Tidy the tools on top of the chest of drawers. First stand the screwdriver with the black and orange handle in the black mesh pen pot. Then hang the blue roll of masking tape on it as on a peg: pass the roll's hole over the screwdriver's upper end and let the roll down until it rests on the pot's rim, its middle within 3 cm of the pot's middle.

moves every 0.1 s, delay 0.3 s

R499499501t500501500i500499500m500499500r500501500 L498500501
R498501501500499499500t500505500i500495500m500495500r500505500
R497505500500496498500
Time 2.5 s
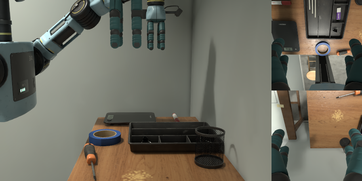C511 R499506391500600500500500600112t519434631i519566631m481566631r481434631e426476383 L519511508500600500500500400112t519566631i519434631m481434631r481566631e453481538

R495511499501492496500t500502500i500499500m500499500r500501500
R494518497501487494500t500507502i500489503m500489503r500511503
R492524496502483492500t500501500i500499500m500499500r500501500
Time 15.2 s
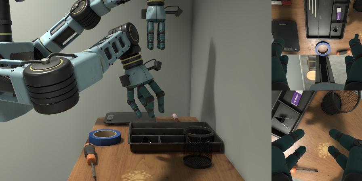C511 R511556454532595496556478420042t519471631i519529631m481529631r481471631e461527391 L519511508500600500500500400112t519566631i519434631m481434631r481566631e453481538

R467506506495476509500
R467506506495476508500e497492496
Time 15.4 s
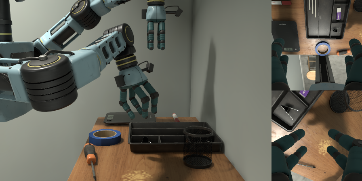C511 R506557455529596497567477429042t519470630i519529630m481529630r481471631e460525389 L520511508500600500500500400112t519566631i519434631m481434631r481566631e453481538

R467506506496476508500e497490496
R467505506497476508500e498493498
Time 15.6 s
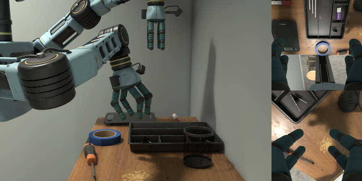C511 R500558456525597497576479439046t519469631i519531631m481531631r481469631e459524388 L519511508500600500500500400112t519566631i519434631m481434631r481566631e453481538

R467505506497476508500
R468505506498476508500
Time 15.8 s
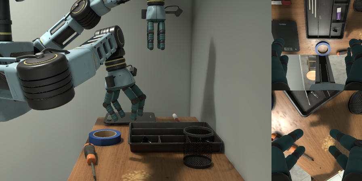C511 R495559456521598497585481451047t519468631i519531631m481532631r481468631e459524388 L520511508500600500500500400112t519566631i519434631m481434631r481566631e453481538

R468506506498476508500
R468506506499476508500
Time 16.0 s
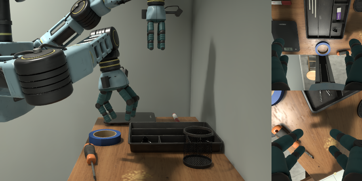C511 R489560457517598498592483464047t519468631i519531631m481532631r481468631e458522387 L520511508500600500500500400112t519566631i519434631m481434631r481566631e453481538

R468506506499476507500
R468507506499476507500
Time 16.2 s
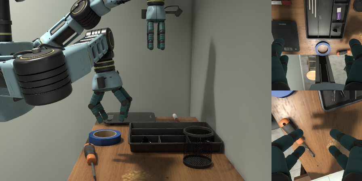C511 R484561458513599498596487477047t519468631i519531631m481532631r481468631e458522387 L519511508500600500500500400112t519566631i519434631m481434631r481566631e453481538

R471511505499478506500
R476517502500482506500
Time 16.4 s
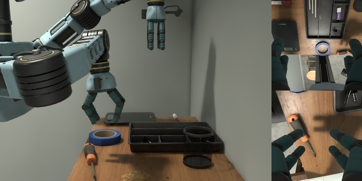C511 R479562459509600499599491491047t519468631i519531631m481532631r481468631e458523387 L520511508500600500500500400112t519566631i519434631m481434631r481566631e453481538

R484527499500487504500
R491534496500493503500
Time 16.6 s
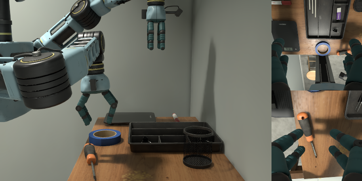C511 R473563460506600500600494505047t519468631i519531631m481532631r481468631e458524387 L519511508500600500500500400112t519566631i519434631m481434631r481566631e453481538

R496532495
R498526496
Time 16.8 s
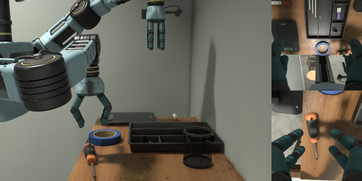C511 R469566461503600500599497517047t519468631i519531631m481532631r481468631e458526387 L519511508500600500500500400112t519566631i519434631m481434631r481566631e453481538

R499515498500499500500
hold
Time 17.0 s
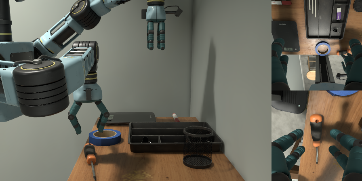C511 R467571460501600500597499522047t519468631i519531631m481532631r481468631e457528386 L519511508500600500500500400112t519566631i519434631m481434631r481566631e453481538

hold
R499500500
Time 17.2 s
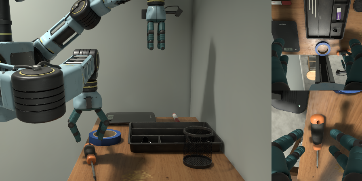C511 R467576459500600500597500523047t519468631i519531631m481532631r481468631e456531384 L520511508500600500500500400112t519566631i519434631m481434631r481566631e453481538

hold
hold
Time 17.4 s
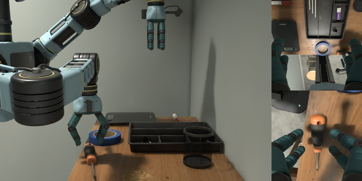C511 R467578459500600500597500524047t519468631i519531631m481532631r481468631e456531384 L520511508500600500500500400112t519566631i519434631m481434631r481566631e453481538

R499502501
R500506502500501500500
R500512502
R500516502
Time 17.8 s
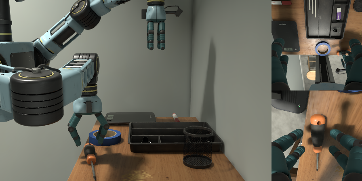C511 R467578459500600500597500524047t519468631i519531631m481532631r481468631e456532384 L519511508500600500500500400112t519566631i519434631m481434631r481566631e453481538

R499519502
R499519501
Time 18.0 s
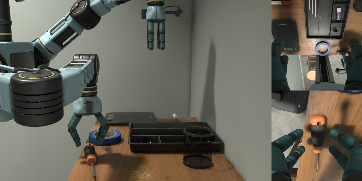C511 R467579459500600500597500524047t519468631i519531631m481532631r481468631e456532384 L519511508500600500500500400112t519566631i519434631m481434631r481566631e453481538

R499516500
R499512500
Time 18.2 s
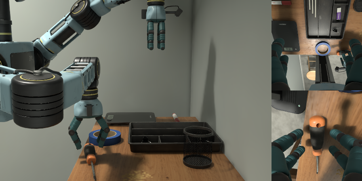C511 R467582459500600500597500523047t519468631i519531631m481532631r481468631e456533384 L519511508500600500500500400112t519566631i519434631m481434631r481566631e453481538

hold
hold
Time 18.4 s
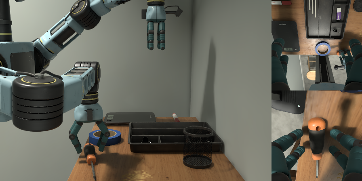C511 R467585459500600500597500523047t519468631i519531631m481532631r481468631e456535384 L520511508500600500500500400112t519566631i519434631m481434631r481566631e453481538

hold
Rt500506500i500495500m500494500r500506500
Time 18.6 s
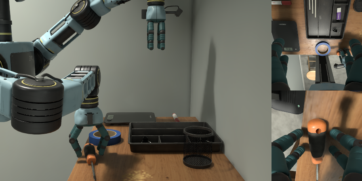C511 R467588459500600500597500523047t519468631i519531631m481532631r481468631e455536384 L519511508500600500500500400112t519566631i519434631m481434631r481566631e453481538

Rt500512500i500488500m500488500r500512500
Rt500512500m500488500
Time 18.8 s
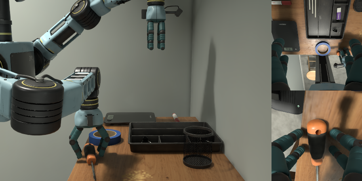C511 R467588459500600500597500523047t519468631i519531631m481532631r481468631e455536384 L519511508500600500500500400112t519566631i519434631m481434631r481566631e453481538

Rt500511500i500488500m500488500r500512500
Rt500501500i500501500m500494500r500505500
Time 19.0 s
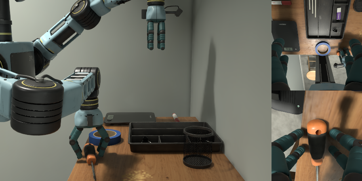C511 R467588459500600500597500523042t519471631i519529631m481530631r481470631e455536384 L519511508500600500500500400112t519566631i519434631m481434631r481566631e453481538

Rt500507498i500492498m500491497r500507498
Rt500516493i500476490m500477490r500522491
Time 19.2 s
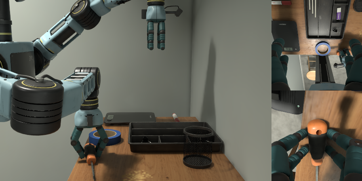C511 R467588459500600500597500523029t519478632i519523631m481523632r481478631e455536384 L519511508500600500500500400112t519566631i519434631m481434631r481566631e453481538

Rt500525488i500464482m500465481r500534482
Rt500526487i500462479m500462478r500537479
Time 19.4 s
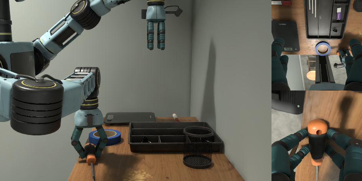C511 R467588459500600500597500523029t519478632i519524632m481522632r481479632e455536384 L519511508500600500500500400112t519566631i519434631m481434631r481566631e453481538

hold
Ri500462479r500536479
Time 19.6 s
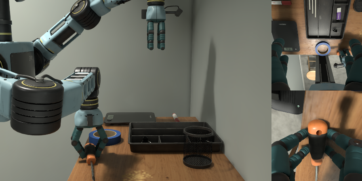C511 R467588459500600500597500523026t519480631i519522631m481521631r481480631e455536384 L520511508500600500500500400112t519566631i519434631m481434631r481566631e453481538

Rm500462478
Rt499522490i500465482m500465481r500533482
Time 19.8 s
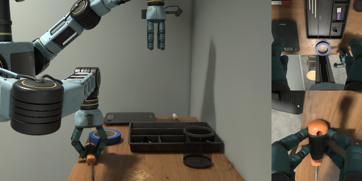C511 R467588459500600500597500523024t520481630i519521631m481520631r481480631e455536384 L520511508500600500500500400112t519566631i519434631m481434631r481566631e453481538

Rt499517494i500472488m500472487r500526488
hold
R499496501
R499488501
R504476501502501499500
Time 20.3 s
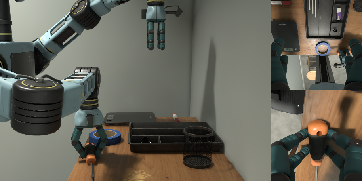C511 R467588459500600500597500523024t519481630i519521631m481521631r481480631e455536384 L520511508500600500500500400112t519566631i519434631m481434631r481566631e453481538

R511463502504502497500
R521453502507504495500t499519492i500471486m500470485r500529486
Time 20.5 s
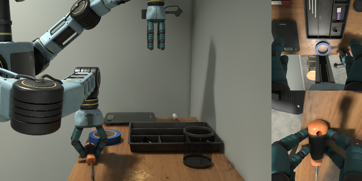C511 R467588459500600500597500523024t519481631i519521631m481521631r481480631e455536384 L520511508500600500500500400112t519566631i519434631m481434631r481566631e453481538

R530448503510506493500t499518492i500471485m500466482r500533483
R538447504513507492500t499520491i500468483m500463479r500536480
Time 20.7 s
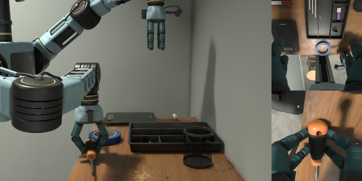C511 R468583459500600501597499523020t519483630i519519630m481520631r481480631e456535384 L520511508500600500500500400112t519566631i519434631m481434631r481566631e453481538

R542448504515508492500t499521490i500466481m500462477r500537478
R545449504516508492500
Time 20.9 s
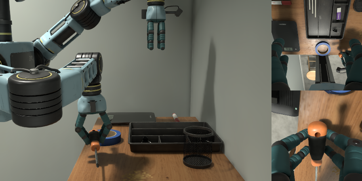C511 R472575460503600505598495520019t519483630i519519630m481520631r481480631e455532383 L519511508500600500500500400112t519566631i519434631m481434631r481566631e453481538

R547450504517508491500
R549453505518509491500
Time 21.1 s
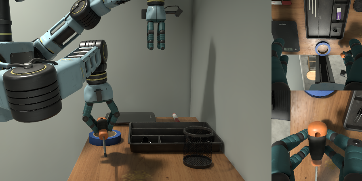C511 R479567461508599513598490515019t519484630i519519630m481520631r481480631e455529382 L519511508500600500500500400112t519566631i519434631m481434631r481566631e453481538

R550456505519509491500e499492500
R552461505520509491500
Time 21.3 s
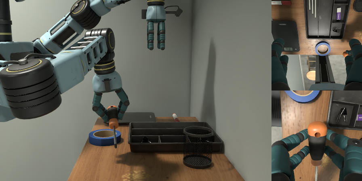C511 R487558462513597522598485509019t519484630i519518630m481520631r481480631e454527381 L520511508500600500500500400112t519566631i519434631m481434631r481566631e453481538

R554466505521509491500
R554470505521509491500
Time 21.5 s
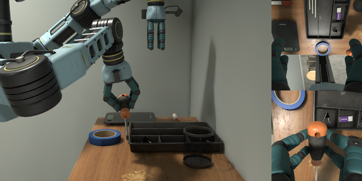C511 R495550463519593531598479502019t519484630i519518630m481520631r481480631e454525381 L520511508500600500500500400112t519566631i519434631m481434631r481566631e453481538

R555474505522509492500
R555477505522508492500
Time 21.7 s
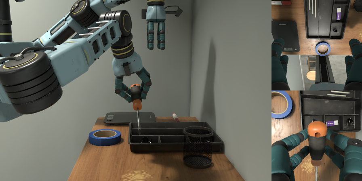C511 R505543464525588541597475495019t519484630i519518630m481520631r481480631e454524381 L520511508500600500500500400112t519566631i519434631m481434631r481566631e453481538

R555479506522508492500
R553481506522508493500
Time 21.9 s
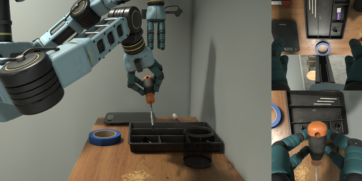C511 R514538465531581550595472487019t519484630i519518630m481520631r481480631e455525382 L520511508500600500500500400112t519566631i519434631m481434631r481566631e453481538

R551483505521507494500
R544486505519506495500
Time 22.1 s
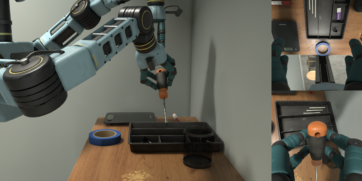C511 R524534466536573558593471479019t519484630i519518630m481520631r481480631e456526383 L520511508500600500500500400112t519566631i519434631m481434631r481566631e453481538

R534490504515505495500
R521494503510503496500i501466481m501462477r501538477
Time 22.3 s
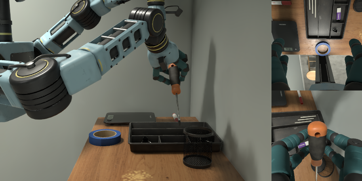C511 R533531467540564565591472471019t519484630i519518630m481520631r481480631e457528386 L520511508500600500500500400112t519566631i519434631m481434631r481566631e453481538

R510497502
hold
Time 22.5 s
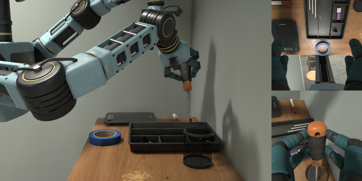C511 R541528468544556571590473466019t519484630i519518630m481520631r481480631e459529388 L520511508500600500500500400112t519566631i519434631m481434631r481566631e453481538

hold
hold
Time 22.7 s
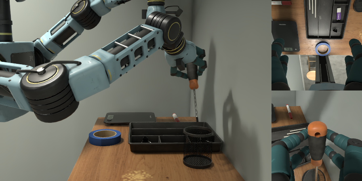C511 R545527468546551573589473463019t519484630i519518630m481520631r481480631e460530390 L520511508500600500500500400112t519566631i519434631m481434631r481566631e453481538

hold
hold
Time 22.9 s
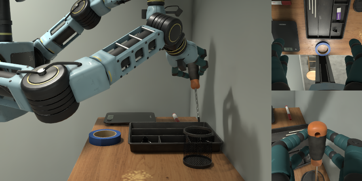C511 R545527468547550573589473462019t519484630i519518630m481520631r481480631e460531390 L520511508500600500500500400112t519566631i519434631m481434631r481566631e453481538

R499505498
R499513495500501500500t499520491i501466481m501462477r501537477
R499525491
R498536487500501501500
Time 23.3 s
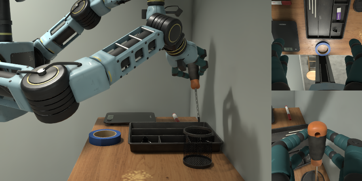C511 R545527468547550573588473462019t519484630i519518630m481520631r481480631e460531390 L520511508500600500500500400112t519566631i519434631m481434631r481566631e453481538

R498543483
R499545483500500501500
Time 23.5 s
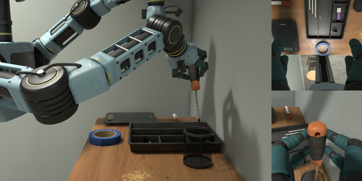C511 R545529468547550573588473462019t519484630i519518630m481520631r481480631e460532390 L520511508500600500500500400112t519566631i519434631m481434631r481566631e453481538

R499541485
R499535489
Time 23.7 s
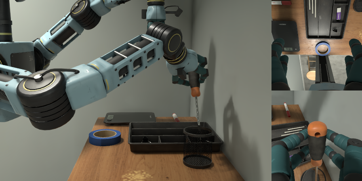C511 R545534466547550573588473461019t519484630i519518630m481520631r481480631e458534388 L520511508500600500500500400112t519566631i519434631m481434631r481566631e453481538

R498527493
R498521497
